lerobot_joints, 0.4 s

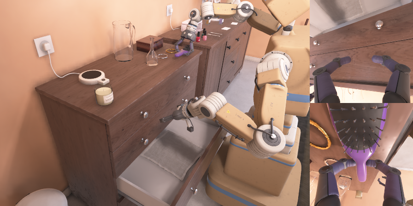R joints 127 -11 -132 40 -40 57 -9, 588 1 531, 12 39 -91, -99 5 -11, 17, tips 0 -18 129, 0 16 130. L joints -22 58 45 125 -62 -10 -14, 421 440 402, 72 -25 -64, 33 94 1, 47, tips 0 32 130, 0 -31 131. Torso joints 253. Camera 28 1172 1020, 45 -70 -55, -84 -54 1
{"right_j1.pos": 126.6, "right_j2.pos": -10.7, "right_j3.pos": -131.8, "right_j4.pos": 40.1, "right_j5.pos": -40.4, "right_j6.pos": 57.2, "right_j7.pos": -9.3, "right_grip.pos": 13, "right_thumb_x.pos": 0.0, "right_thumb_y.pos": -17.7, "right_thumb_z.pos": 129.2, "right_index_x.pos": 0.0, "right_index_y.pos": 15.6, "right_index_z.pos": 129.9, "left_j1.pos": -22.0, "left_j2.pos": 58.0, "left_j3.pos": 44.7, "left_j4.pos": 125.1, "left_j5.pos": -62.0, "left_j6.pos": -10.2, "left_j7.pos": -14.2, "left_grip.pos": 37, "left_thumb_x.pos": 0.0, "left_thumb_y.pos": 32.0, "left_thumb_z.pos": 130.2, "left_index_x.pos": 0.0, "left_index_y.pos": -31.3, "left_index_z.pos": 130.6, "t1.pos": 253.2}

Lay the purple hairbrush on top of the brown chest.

{"right_j1.pos": 125.8, "right_j2.pos": -9.7, "right_j3.pos": -130.2, "right_j4.pos": 42.6, "right_j5.pos": -40.7, "right_j6.pos": 53.7, "right_j7.pos": -9.5, "right_grip.pos": 1, "right_thumb_x.pos": 0.0, "right_thumb_y.pos": -4.7, "right_thumb_z.pos": 122.1, "right_index_x.pos": 0.0, "right_index_y.pos": -6.3, "right_index_z.pos": 115.1, "left_j1.pos": -22.0, "left_j2.pos": 57.9, "left_j3.pos": 44.8, "left_j4.pos": 125.1, "left_j5.pos": -62.0, "left_j6.pos": -10.1, "left_j7.pos": -14.2, "left_grip.pos": 37, "left_thumb_x.pos": 0.0, "left_thumb_y.pos": 32.2, "left_thumb_z.pos": 130.4, "left_index_x.pos": 0.0, "left_index_y.pos": -31.6, "left_index_z.pos": 131.1, "t1.pos": 253.2}
